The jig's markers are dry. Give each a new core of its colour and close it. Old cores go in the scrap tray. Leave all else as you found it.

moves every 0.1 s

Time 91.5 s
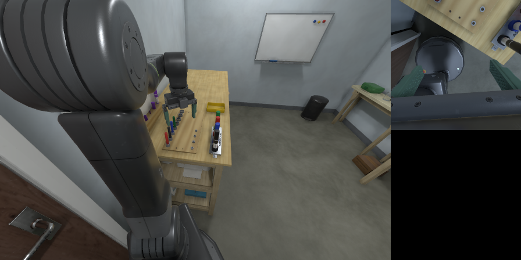C541 R484592372500600500589500546110e472507284

hold
B499498501
B496493504
B491486508
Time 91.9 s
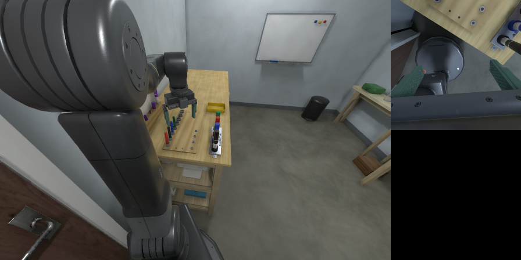C541 R484592372500600500589500545110e472507284

B487479513
R502499499 B483473517
B479466520
B476460523
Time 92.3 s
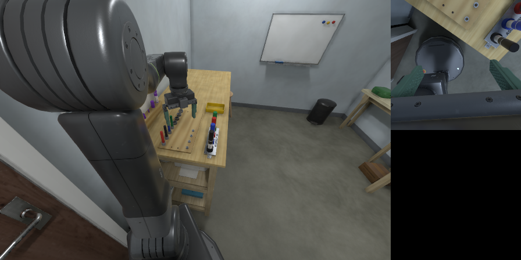C540 R484592372500600500589500545110e470507285

B473455526
B470451529
B468447532
B467444534
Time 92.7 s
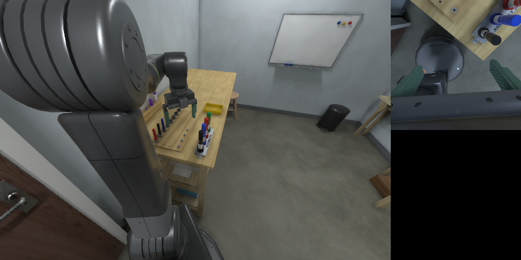C540 R484592372500600500589500545110e469507285

B465441535
B464440536
B464439537
B464439536
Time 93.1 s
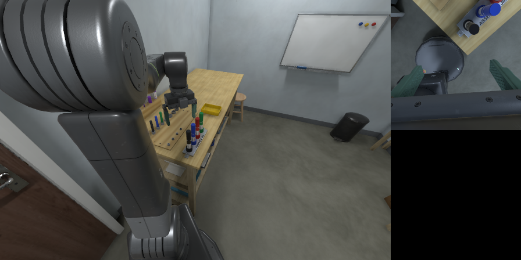C540 R484592372500600500589500545110e468507285

B464439536
B465441535
B467444533
B469448531
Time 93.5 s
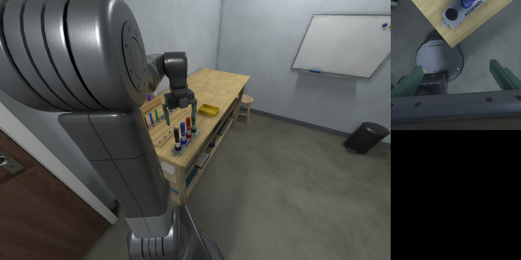C540 R484592372500600500589500545110e469507285

B471451529
B473456527
R499500500 B476461523
B480467520
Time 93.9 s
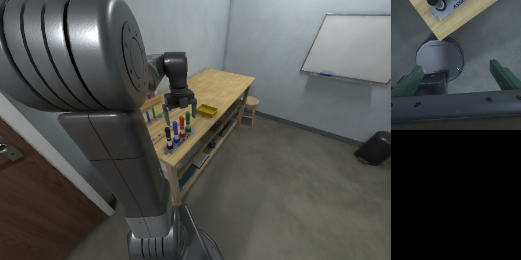C540 R484592372500600500589500545110e470507285

B484473516
B488480512
B492487508
B496494504
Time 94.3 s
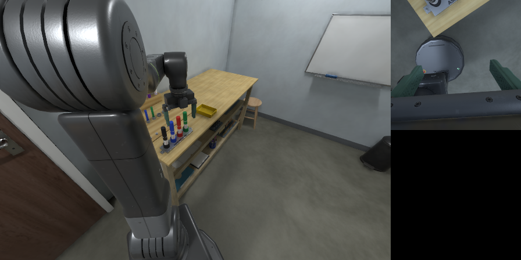C540 R483592372500600500589500546110e471507284

B498495504
B499489508
B500479515
B500468522
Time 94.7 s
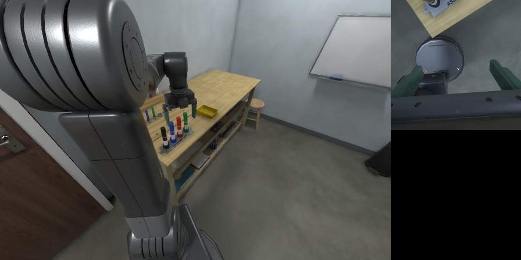C540 R484592373500600500589500545110e471507284

B499459529
B499451535
B500444540
B500438544
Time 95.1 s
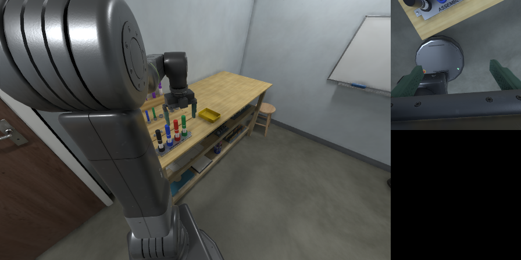C540 R484592372500600500589500545110e470507283

B500435547
B500433549
B501432549
B501432549
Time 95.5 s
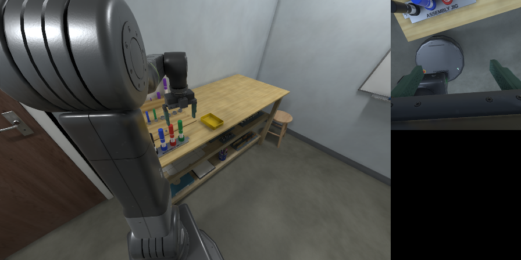C540 R484592372500600500589500545110e469507283

B500435547
B500439544
B500445540
B500452535
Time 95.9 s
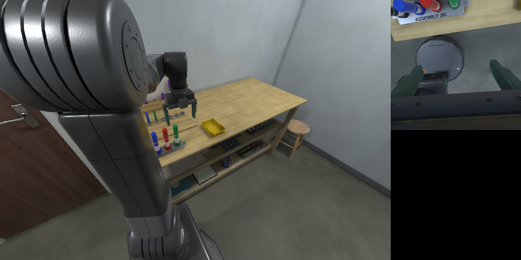C541 R484592372500600500589500545110e469507283

B499460529
B499468523
B500478516
B500488508
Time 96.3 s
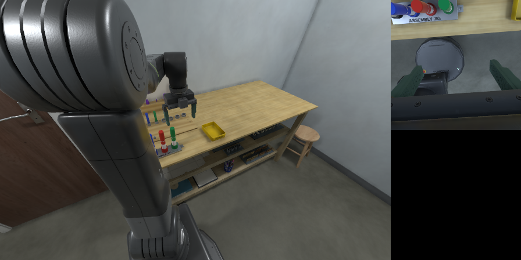C541 R483592372500600500589500546110e471507284

hold
hold
hold
hold
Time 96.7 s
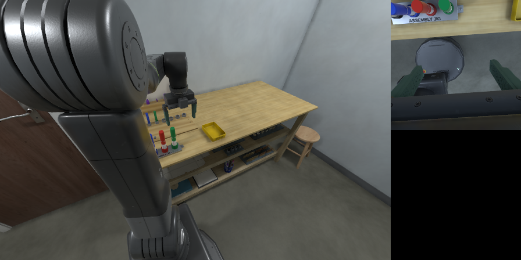C540 R484592372500600500589500545110e472507284

hold
hold
hold
R495507506500500500460
R490515514500500500460
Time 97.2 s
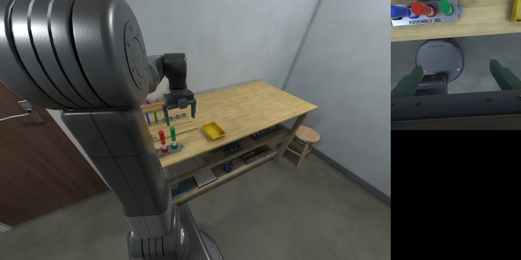C540 R483593374500600500589500545110e472508286

R484524523500501500460
R480529528500501500460
R478532531500501500460
R479531529500501500477
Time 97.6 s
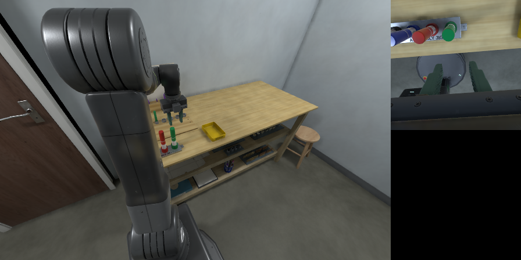C541 R474607386500600499590500544041e469510300

R483525523
R489517515
R495508507
R498501501501500500500
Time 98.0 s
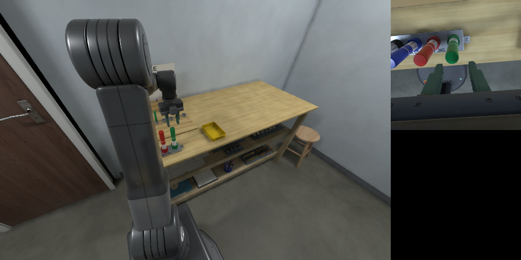C541 R470613392500600499590500544041e467513310

hold
hold
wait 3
R500499498
hold
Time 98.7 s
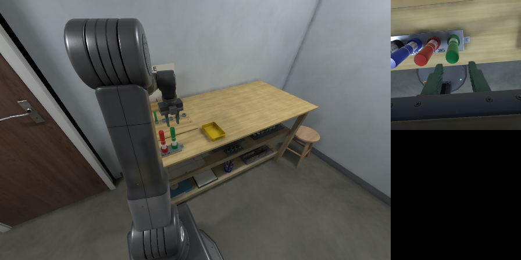C541 R470613392500600500590500544041e467513310

hold
hold
R496505501
R492512503
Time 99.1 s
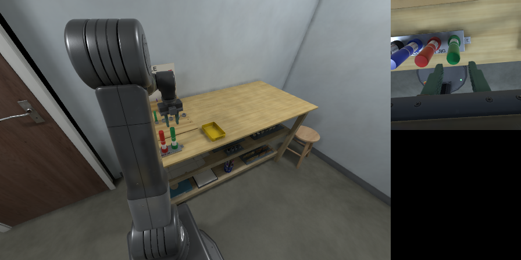C541 R469614393500600500590500544041e467513310

R494522502
R498529500
R500532499
R500532499
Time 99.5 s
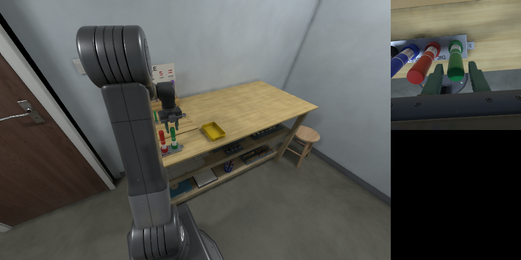C541 R468627393500600500590500544041e465515316

R500528498
R500522498
R500511499
hold
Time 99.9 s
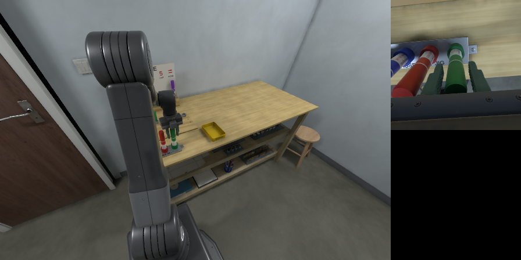C541 R468635393500600500590500544041e464518321

R500499499
hold
R500499499500500500460
hold
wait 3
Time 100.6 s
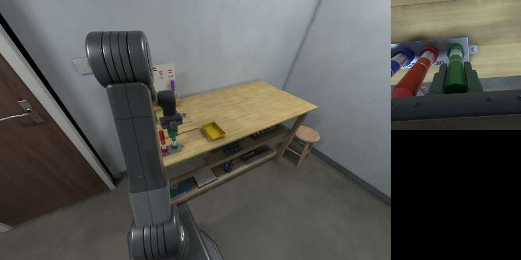C541 R468635393500600500590500544026e464518322

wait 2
R499500499
R498499498
R497499498501500498500
R497499498503500496500
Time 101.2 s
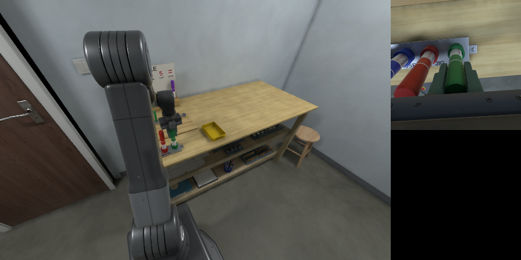C541 R467635393503600501590497544026e464517321

R495498497503500496500
R493498496
R493498495501500498500
R493497495501500498500
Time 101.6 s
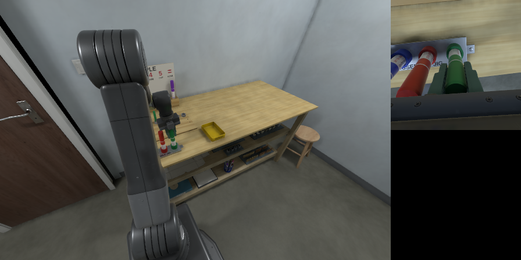C541 R466635392506600503590493544026e461517319

R493497495502501498500
hold
R497499497499500502500
R498498498497500505500
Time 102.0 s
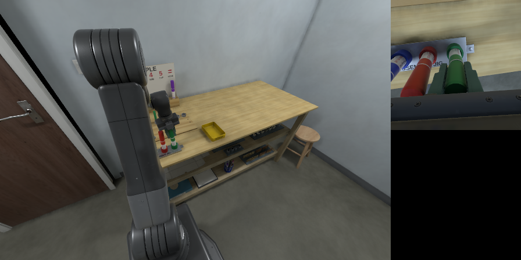C541 R466634392509599504590490543026e461516318

R498497498498500505500
R499495498499500503500
R500493499499500502500
R501491500499500502500
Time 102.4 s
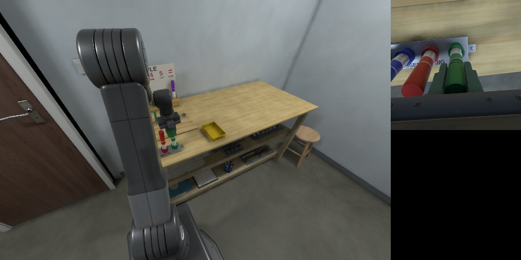C541 R467632393505600502590494543026e463516319

R502490500499500503500
R503491500498500504500
R503495500498500503500
R502498500499500502500
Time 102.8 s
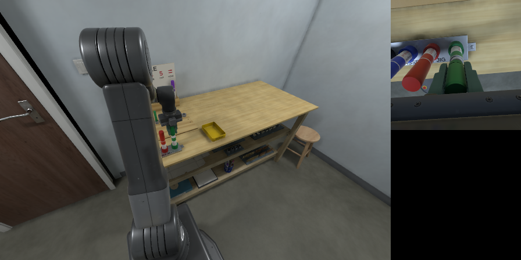C541 R468630393500600500590500543026e465516318

hold
hold
hold
R500508499
R500515499
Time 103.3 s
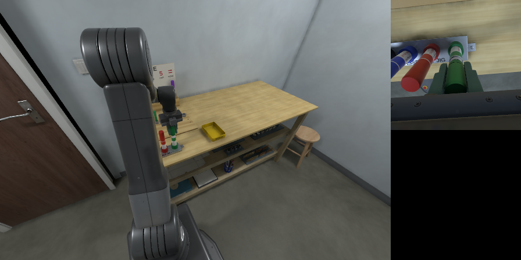C541 R468631393500600500590500543026e465516319

R500516500
R500512499
R500511498
R500514498
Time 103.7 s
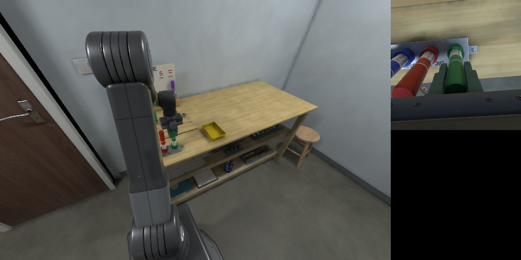C540 R468635394500600501590500543026e464518322

R500511499
R500509499
R500507499
R500505499
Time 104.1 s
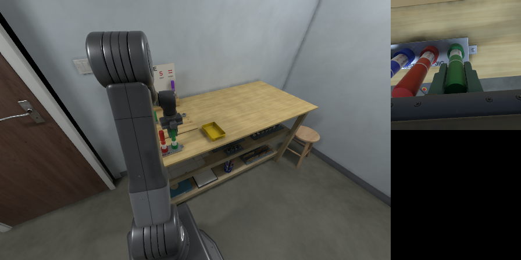C540 R468635394500600500590500543026e464518322

hold
hold
R499502498
R498500498
R497499498501500498500
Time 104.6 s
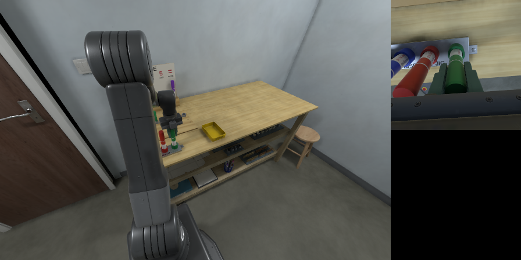C541 R467635393501600500590499543026e464517321

R497499498502500496500
R495498497502500496500
R494498496502500497500
R493499496501500498500
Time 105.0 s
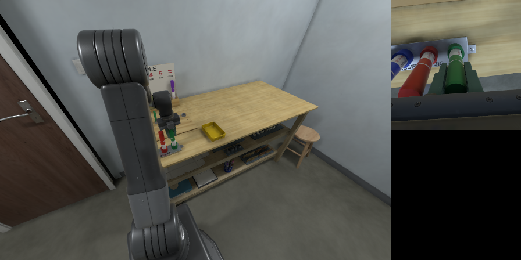C541 R466634392507600504590492543026e462517319

R493499496501500498500
R494499496501500498500
hold
R496498497500500500500
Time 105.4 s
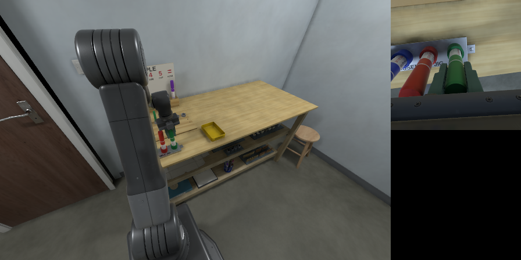C541 R466634392507600504590492543026e461517318

R498497498499499501500
R498496498499499502500
R498494498
R499490499499500502500
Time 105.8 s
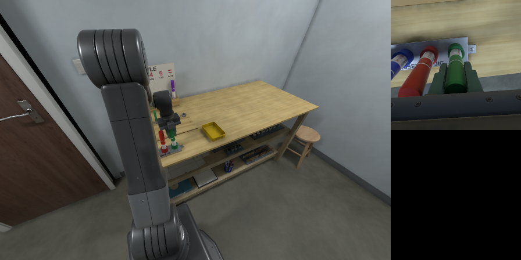C541 R467634392506600503590494544026e462517319

R500487499499500502500
R501486500499500503500
R503490501498500504500
hold
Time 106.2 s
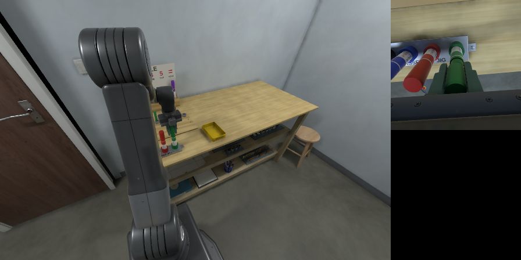C541 R468630393501600500590499544026e464516318

R502498500499500502500
hold
hold
hold
R500507499
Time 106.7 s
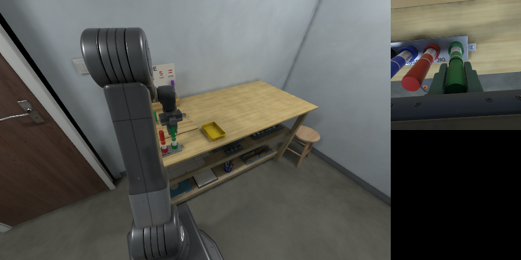C541 R468629393500600500590500544026e465516318

R500514499
R500514499
R500511499
R500511498
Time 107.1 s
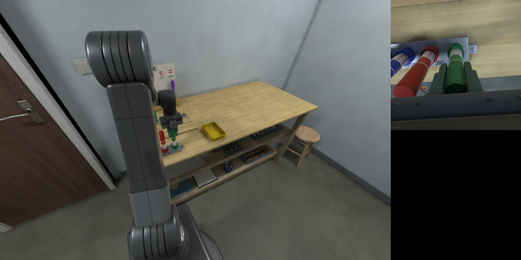C541 R468635393500600500590500544026e464517322

R500511498
R500514499
R500516499
R500513499
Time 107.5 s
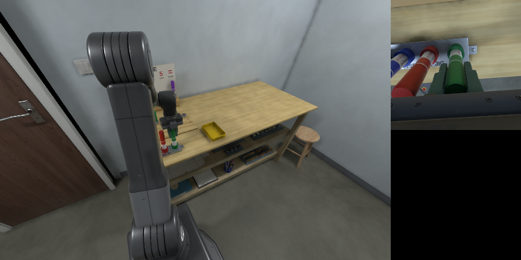C540 R468635394500600501590500544026e464518323

R500509499
R500506499
R500504499
hold
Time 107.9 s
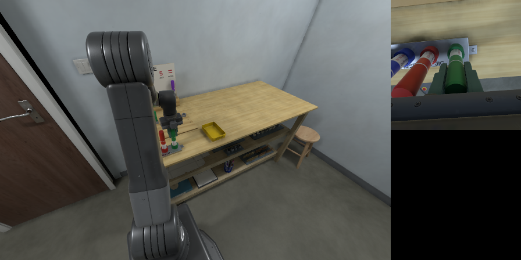C540 R468635393500600500590500544026e464518322

hold
R500503499502500496500
R499503498503500493500
R499503499504500491500
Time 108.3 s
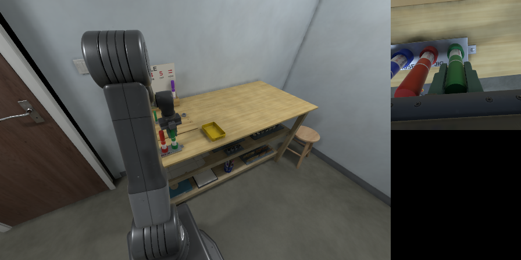C540 R467635393505600503590494544026e463517321

R501503499505500490500
R502504500505500490500
R502504500504500490500
R502504500504500491500
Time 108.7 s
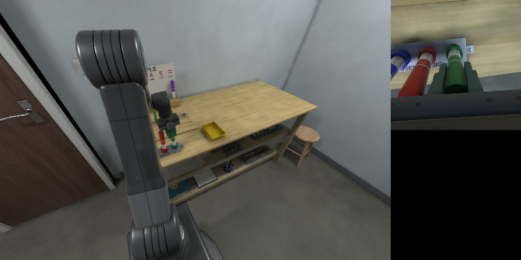C541 R467635393510599505589488544028e461517320

hold
R499500498
R499497498503501493500
R499494498
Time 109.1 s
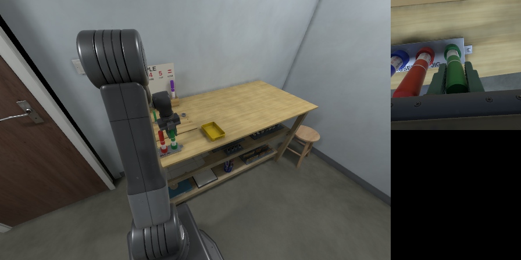C541 R467635393509600505590490543028e462517319

R499491498502500494500
R498488498502500496500
R499491499499500502500
R502493500498500505500
